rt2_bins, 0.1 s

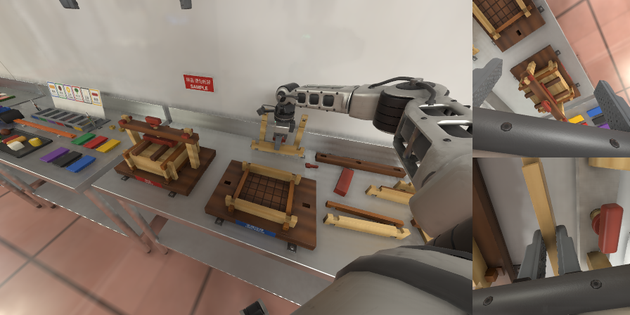R 524 -410 82, 0 0 -100, 78 -62 0, 13. L 402 -38 504, 0 0 -100, 0 100 0, 110. Base. Head -25 42. Camera 116 -36 490, 67 -32 -67, -42 -91 0

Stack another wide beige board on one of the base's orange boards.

0 122 141 136 128 128 152 254 128 128 128 128 128 128 0 128 128 128 128 128
